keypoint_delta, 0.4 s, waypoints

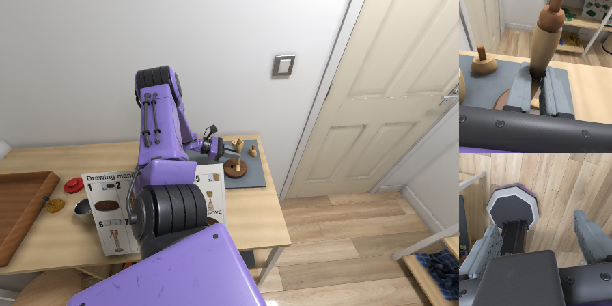R 481 350 -165, 0 100 0, 47 0 -88, 94. L 32 602 565, 94 35 1, 1 0 -100, 16. Base. Head 62 47. Camera 721, 0 73 69, 100 0 0

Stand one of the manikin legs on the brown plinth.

R500500500 L500501500500502480499501520 B500500500
